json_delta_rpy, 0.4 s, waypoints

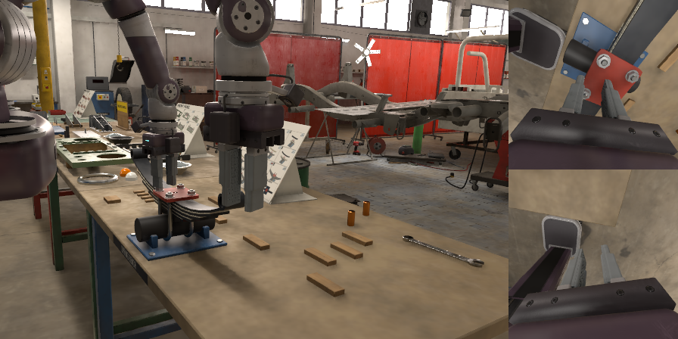R 343 -302 270, 1 1 -100, 35 -94 0, 28. L 438 251 165, 0 0 -100, 96 29 0, 31. Base. Camera 60 -788 425, 51 83 -20, 85 -52 2

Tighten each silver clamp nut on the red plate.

{"right": {"position": {"x": 0.1, "y": 0.2, "z": 0.0}}, "left": {"position": {"x": 0.3, "y": 36.8, "z": -3.7}, "rotation": {"roll": -0.2, "pitch": 0.1, "yaw": 16.4}}, "base": {"forward": -0.1, "left": 0.0, "turn_left": 0.0}}
